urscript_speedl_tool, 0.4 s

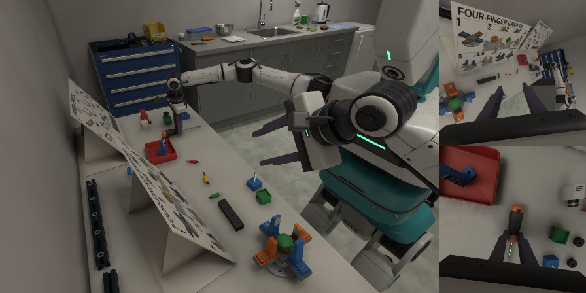R -212 612 1020, -6 99 12, -46 -14 88, 27. L 90 315 443, -46 66 60, -23 -74 63, 55. Base. Camera 636, -1 57 82, 100 2 0

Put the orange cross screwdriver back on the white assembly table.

speedl(in_tool([-0.001, 0.000, 0.012, 0.00, 0.00, 0.00]), a=5) # right
rq_move(175) # right
speedl(in_tool([0.000, 0.000, 0.000, 0.00, 0.00, 0.00]), a=5) # left
rq_move(146) # left
set_base([0.000, 0.000, 0.000])
